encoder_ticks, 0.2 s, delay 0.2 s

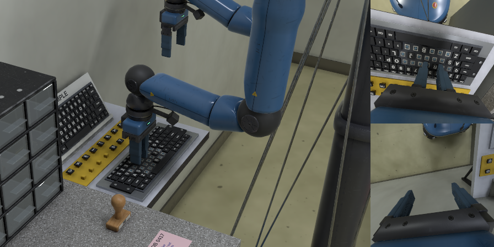R joints 6 14 97 0 -111 -6, 511 -260 146, 0 0 -100, 0 100 0, 94. L joints -7 -6 100 0 -94 7, 396 178 33, 0 0 -100, 0 100 0, 25. Torso joints 831. Base. Camera -233 1360 952, 33 -79 -52, -91 -42 5
2114,2206,3150,2048,788,1982,94,1970,1978,3189,2047,978,2126,25,831,0,0,2048

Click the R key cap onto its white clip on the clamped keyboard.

2114,2208,3147,2048,788,1982,94,1953,1982,3170,2047,994,2142,25,831,0,0,2048
